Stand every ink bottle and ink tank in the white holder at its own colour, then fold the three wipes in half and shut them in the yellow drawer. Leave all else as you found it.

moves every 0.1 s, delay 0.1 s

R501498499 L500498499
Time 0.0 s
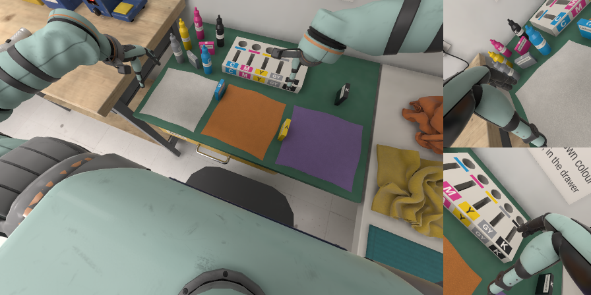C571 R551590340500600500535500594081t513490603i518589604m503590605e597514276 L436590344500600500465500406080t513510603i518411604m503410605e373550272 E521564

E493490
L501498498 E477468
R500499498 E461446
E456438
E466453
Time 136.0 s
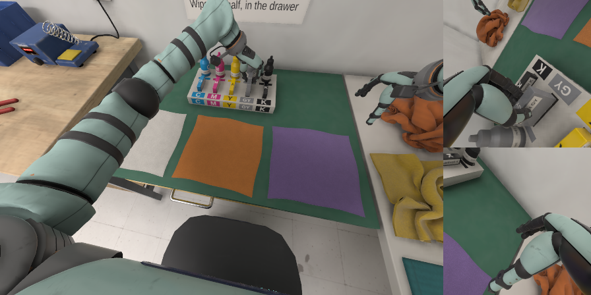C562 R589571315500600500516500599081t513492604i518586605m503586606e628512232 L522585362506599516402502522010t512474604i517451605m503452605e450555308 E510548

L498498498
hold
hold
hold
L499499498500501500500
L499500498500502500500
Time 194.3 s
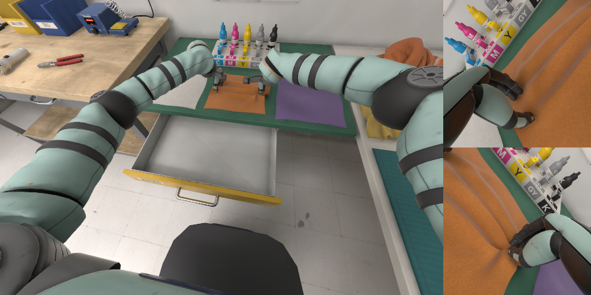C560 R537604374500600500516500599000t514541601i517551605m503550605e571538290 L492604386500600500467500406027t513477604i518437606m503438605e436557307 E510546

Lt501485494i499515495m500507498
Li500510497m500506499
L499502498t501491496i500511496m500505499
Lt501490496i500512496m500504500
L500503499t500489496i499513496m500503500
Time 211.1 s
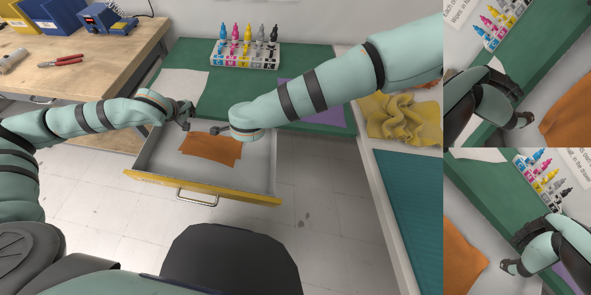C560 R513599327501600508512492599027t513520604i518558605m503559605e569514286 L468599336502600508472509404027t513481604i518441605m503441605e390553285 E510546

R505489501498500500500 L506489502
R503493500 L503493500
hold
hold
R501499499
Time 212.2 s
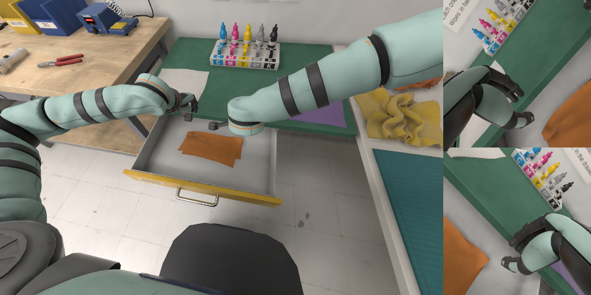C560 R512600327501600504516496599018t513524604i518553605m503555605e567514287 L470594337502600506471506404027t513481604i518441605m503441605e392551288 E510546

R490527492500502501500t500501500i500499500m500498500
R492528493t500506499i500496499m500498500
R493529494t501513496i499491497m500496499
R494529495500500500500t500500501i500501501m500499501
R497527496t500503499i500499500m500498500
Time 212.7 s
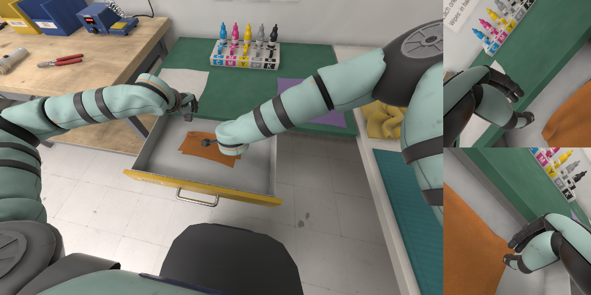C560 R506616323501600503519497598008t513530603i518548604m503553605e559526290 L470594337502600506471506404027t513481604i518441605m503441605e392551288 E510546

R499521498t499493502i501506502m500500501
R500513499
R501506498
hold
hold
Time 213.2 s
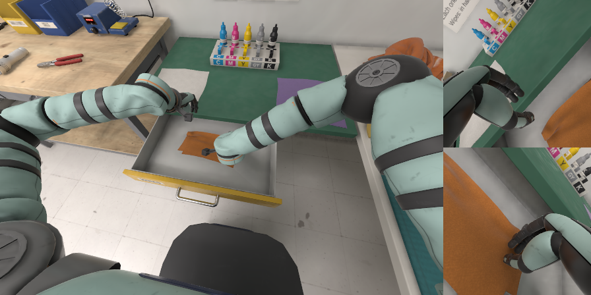C560 R505627322501600503520497598011t512528604i518551605m503552605e556534291 L470594337502600506471506404027t513481604i518441605m503441605e392551288 E510546

hold
R501499500
R501501500
hold
R500500498
hold
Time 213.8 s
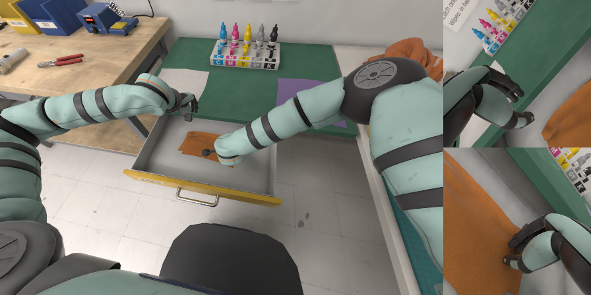C560 R505628322501600503520497598012t512527604i518551605m503552605e556535291 L470594337502600506471506404027t513481604i518441605m503441605e392551288 E510546

R501499499
hold
R501500499
hold
hold
R501499500
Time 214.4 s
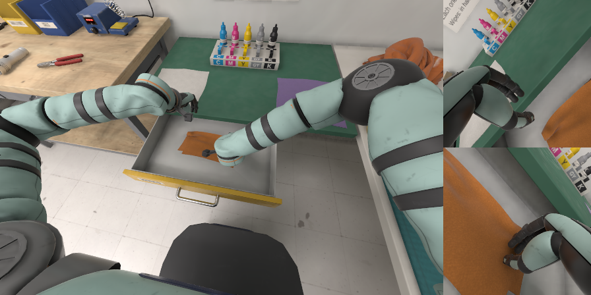C560 R505628322501600503520497598012t512527604i518551605m503552605e556536291 L470594337502600506471506404027t513481604i518441605m503441605e392551288 E510546

R502499502
R503499503
R503499503
R503499503
R503499503
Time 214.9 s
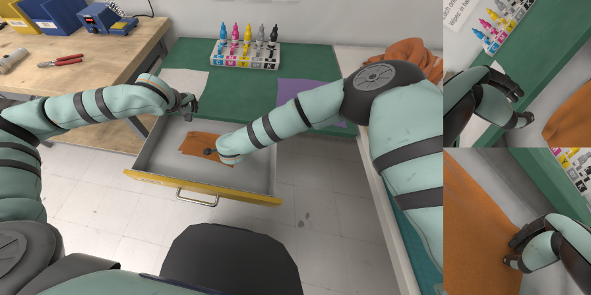C560 R506629324501600503520497598012t512527604i518551605m503552605e556536291 L470594337502600506471506404027t513481604i518441605m503441605e392551288 E510546

R503498503
R503498502
R502499502
hold
hold
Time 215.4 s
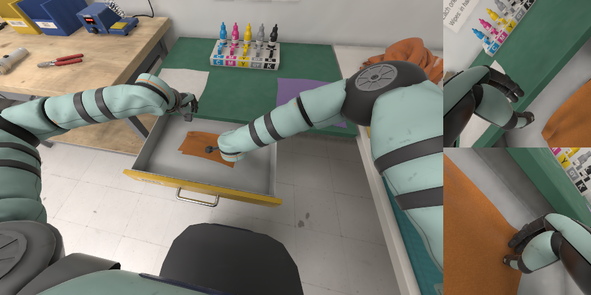C560 R507629326501600503520497598012t512527604i518551605m503552605e557536291 L470594337502600506471506404027t513481604i518441605m503441605e392551288 E510546

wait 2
R501500499
R501501499
R500501499
R500501499
hold
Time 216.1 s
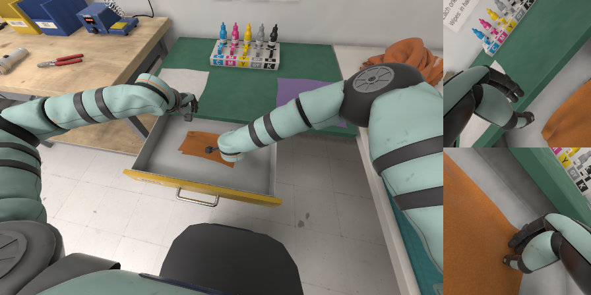C560 R507630326501600503520497598012t512527604i518551605m503551605e557537291 L470594337502600506471506404027t513481604i518441605m503441605e392551288 E510546

hold
Rt501499501
Rm500501500
hold
hold
R501500499t501498500
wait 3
R502500500t502498501
R503499501
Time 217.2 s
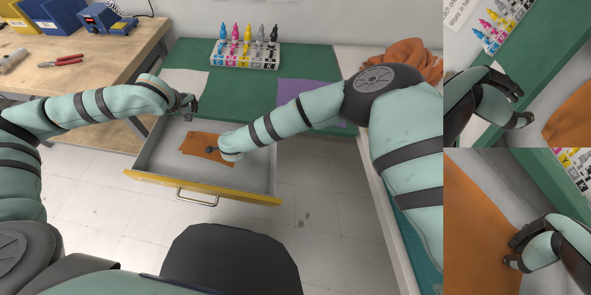C560 R507630326501600503519497598012t512527604i518551605m503552605e557537291 L470594338502600506471506404027t513481604i518441605m503441605e392551288 E510546

R503500502
R503500502
R503500502t500501500
R503500502
R503500502
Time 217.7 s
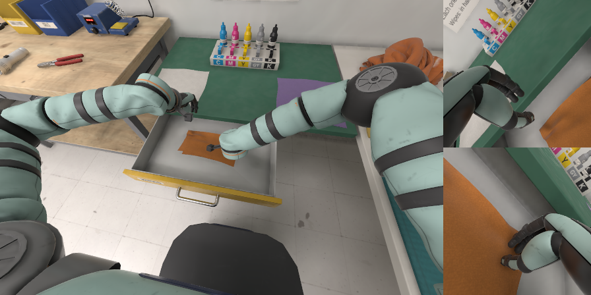C560 R508630328500600503519497598014t514525605i518551605m503552605e558537291 L470594338502600506471506404027t513481604i518441605m503441605e392551288 E510546

R503500501t499502499
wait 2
Rt499501500
hold
Rt498500500
Rt498498500i500502500m500502500
R501496499t498494500i500505500m500504500
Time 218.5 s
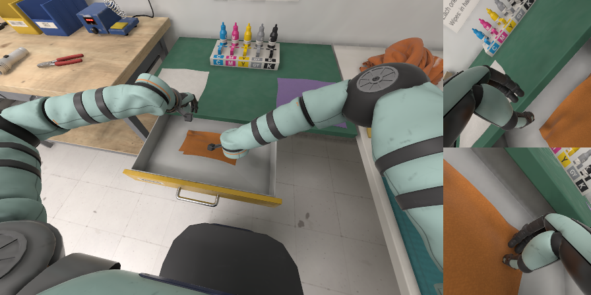C560 R509630328501600503520497598012t513528604i518551605m503552605e559537291 L470594338502600506471506404027t513481604i518441605m503441605e392551288 E510546

R501492498t499493500
R501491496500495500500t500495500
R502492494499490500500t501499500
R504495494498487500500
R505497494498485500500
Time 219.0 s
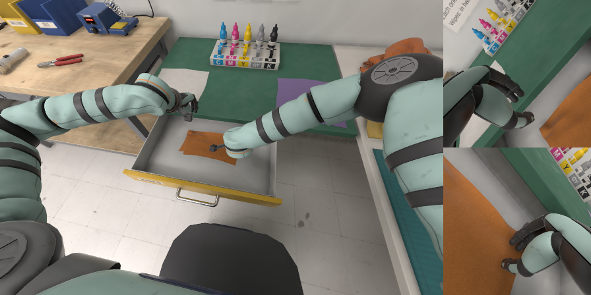C560 R509627327500600502510498600022t512522604i518556605m503556605e561534291 L470594337502600506471506404027t513481604i518441605m503441605e392551288 E510546

R506498493499484500500
R506499492499484500500
R507501490499485501500
R507502489499485501500
R506502490500488500500
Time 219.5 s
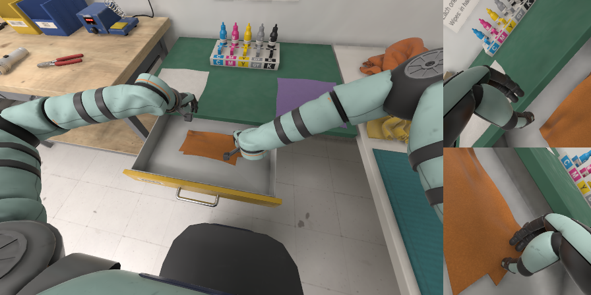C560 R512627322500600500480500598021t512522604i518556605m503556605e570532290 L470594337502600506471506404027t513481604i518441605m503441605e392551288 E510546

R505502493500492500500
R503501495500495500500
hold
hold
hold
R500499499502501501500
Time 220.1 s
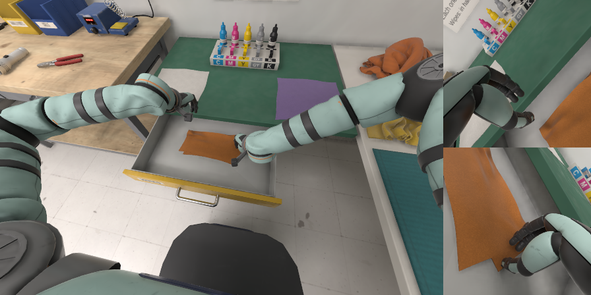C560 R514628320500600500468500595021t512522604i518556605m503556605e574532289 L470594337502600506471506404027t513481604i518441605m503441605e392551288 E510546

hold
R500499499
hold
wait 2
R500500499
R499502500499501500500
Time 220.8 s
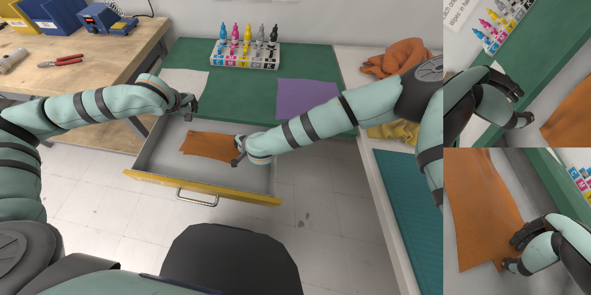C560 R513628320499600502469498595021t512522604i518556605m503556605e574533289 L470594337502600506471506404027t513481604i518441605m503441605e392551288 E510546

R499504500
R500503499
R501502498
hold
R501501499
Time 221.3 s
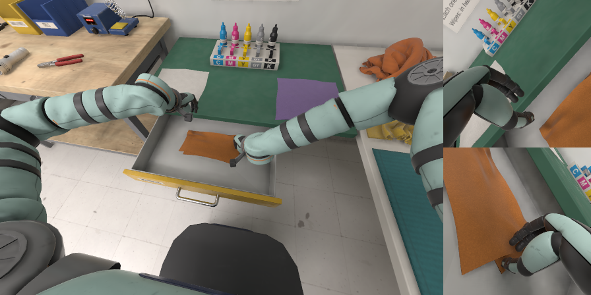C559 R513630321499600501470499595021t512523604i518556605m503556605e573535290 L470594338502600506471506404027t513481604i518441605m503441605e392551288 E510546

Ri499500500
Rt501500500m500501501
hold
R501500499
hold
hold
Ri501501501
hold
hold
Rm501502501
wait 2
R500499499
R500497498500500499500i500502500m500502501
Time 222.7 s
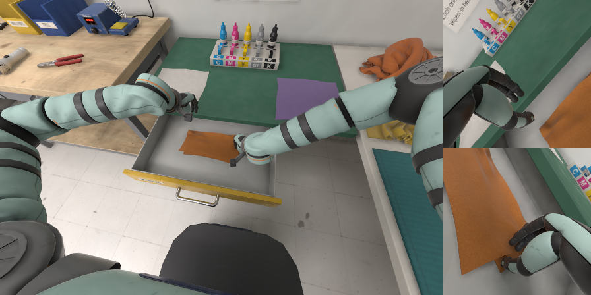C559 R513630321499600501470499595021t513523604i518556606m504556605e574534290 L470594338502600506471506404027t513481604i518441605m503441605e392551288 E510546

R501496498501504496500
R502497499503508493500i500501500m499501501
R501498499504510493500i500499499m499499499
R501498498505511493500i500499500
R501500498505511493500
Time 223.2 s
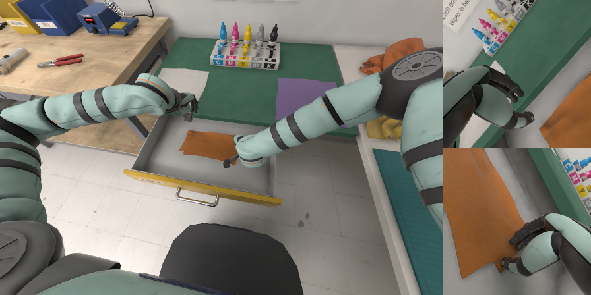C560 R514629320509599505482497598022t513523604i518557605m503557606e567532290 L470594337502600506471506404027t513481604i518441605m503441605e392551288 E510546

R501501499505510494500
R501501499504506496500
hold
hold
Rt499500500
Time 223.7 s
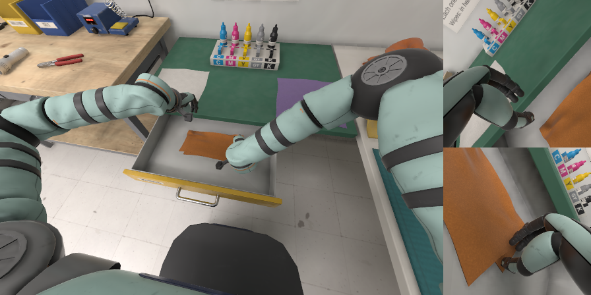C560 R514629321517598510493491599021t513523604i518556606m503556605e558533291 L470594338502600506471506404027t513481604i518441605m503441605e392551288 E510546

R501501499
hold
R501501499t500499501
hold
Rt501498501
hold
R501501499i499500499
hold
hold
Rt502497500
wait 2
Rt502497501i501500501
Rt501501500i501500500m500499500
Rt501506499i500497499m500498499
R501500500500502501500t501503499i500499499m500500499
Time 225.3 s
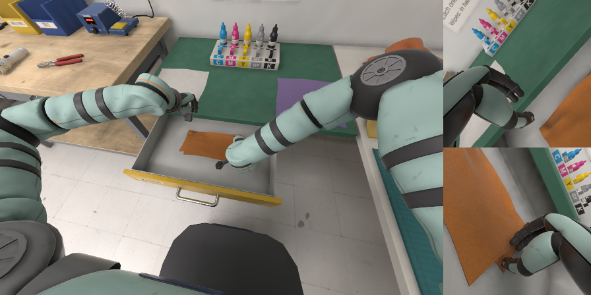C560 R514630321518598510493491599021t512523604i518556605m503556605e558533291 L470594338502600506471506404027t513481604i518441605m503441605e392551288 E510546

R502500501500505501500t501497500i500503500m500504500
R502500502500507501500t500490501i500508501m500508501
R502499502500507501500t500489501i500508501
R502499501500506500500t500489502i500507501
R502500501499505500500t501490501i500503500
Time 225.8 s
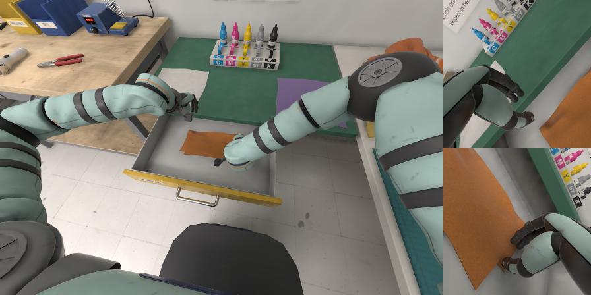C560 R515630322517598508503492600027t512521604i518561605m503561605e557533291 L470594338502600506471506404027t513481604i518441605m503441605e392551288 E510546

R501500501500504500500t501491501
Ri500499500
R501500499500500500500t502494500
hold
Rt502497500
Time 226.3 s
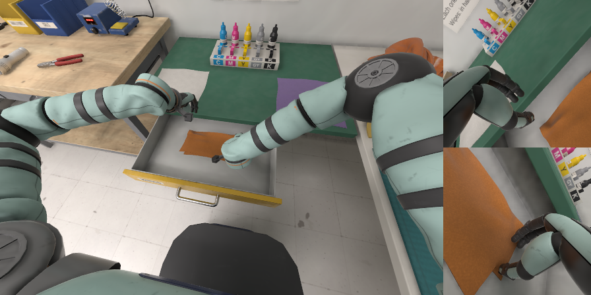C560 R515629322518598506508492599037t511514605i518563605m503563605e556534291 L470594338502600506471506404027t513481604i518441605m503441605e392551288 E510546

Rt502499500
hold
R501501498499500500500t503500501
R501502499498500500500t503501501
R501502499498499500500t502503500i500497500m500499500
Rt501509499i500494499m500497499
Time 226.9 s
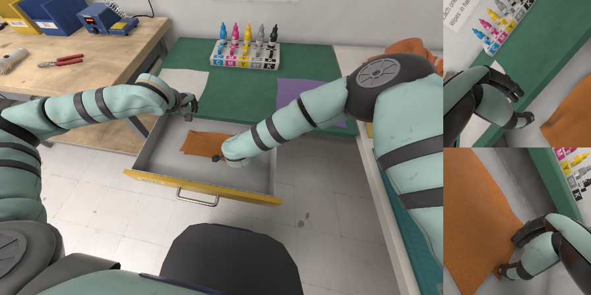C559 R515630322518598504508495600037t512513605i518563605m503563605e557534291 L470594338502600506471506404027t513481604i518441605m503441605e392551288 E510546

R501501499500500501500t501513498i500491498m500495499
R501501500t501510499i500494499
Rt501504500
Rm500498500
Rt500498501
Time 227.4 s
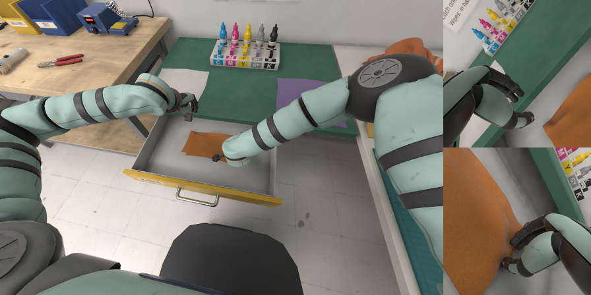C560 R515630322517598503508495600021t513523604i518556604m503558604e557534291 L470594338502600506471506404027t513481604i518441605m503441605e392551288 E510546

Ri500500501
Rm500499501
R501501499500501500500t500496501i500502501m500502501
R501501501499503499500t500491501i500508501m500507501
R502501502499504500500t500488500i500513500m500512500
R502501502500504500500t501488500i500514500
R502501501499503500500t501489500i501512500m500507500
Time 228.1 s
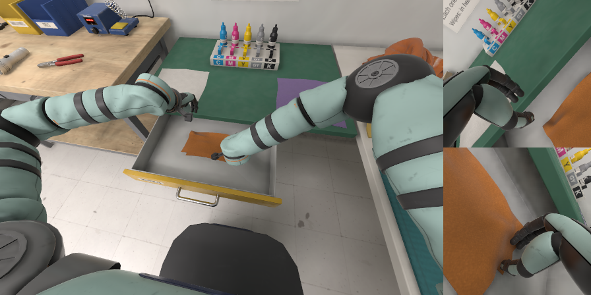C559 R515630323518598502512496599032t512517605i517560605m503563605e557534291 L470594338502600506471506404027t513481604i518441605m503441605e392551288 E510546

R501501500499502500500t502491500i501508500
R501501500t502492500i501507500
Rt502492500
Rt502493500i500504500
Ri500502500
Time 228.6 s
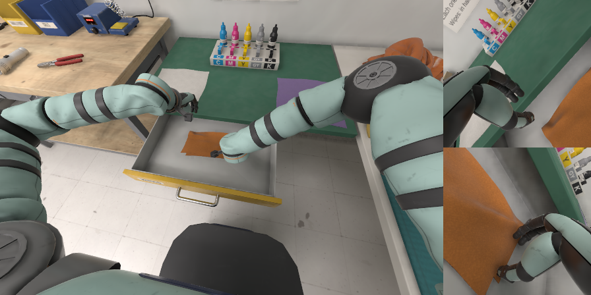C560 R515630324518598501515496599049t512510604i518572605m503569605e556535291 L470594338502600506471506404027t513481604i518441605m503441605e392551288 E510546

Rt502495500i500501500
Ri500500501
Rt503496500i500499500
R501500498
R501493498t502499501i500501500m500499500
R501484499t500507500i500498500m500497499
R501474499501501503500t499515499i500494500m500496499
R502468498501502505500t500521497i500488499m500494499
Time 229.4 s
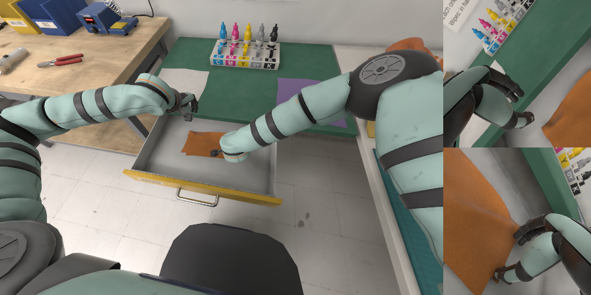C560 R515627324518598501515497599051t514507605i518572605m503569605e557532290 L470594337502600506471506404027t513481604i518441605m503441605e392551288 E510546

R502466499501502506500t499497500i500499500m500502500
R503466500501502506500t499491501i500503500m500504501
R505466501500501506500
R507467503499501505500
R510468505499502505500
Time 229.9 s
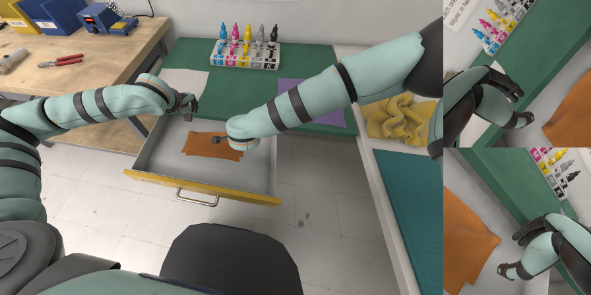C560 R516609324507600502519497598045t513511605i518568605m503569605e566519288 L470594337502600506471506404027t513481604i518441605m503441605e392551288 E510546

R512469506499502504500
R510476505499501503500
R507484503500500502500
R504492501500500501500
hold
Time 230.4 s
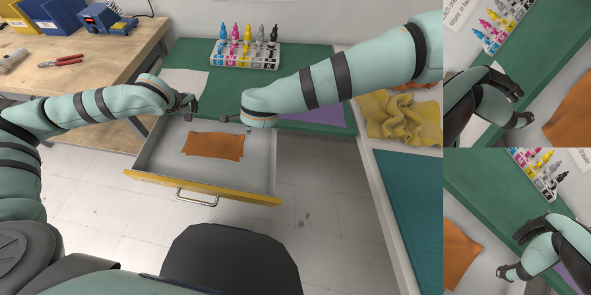C560 R521595327500600500521500598047t512509605i518569605m503569606e576511284 L470594337502600506471506404027t513481604i518441605m503441605e392551288 E510546

hold
B500500499
R501498499 B502498490
B505495474
B508492459
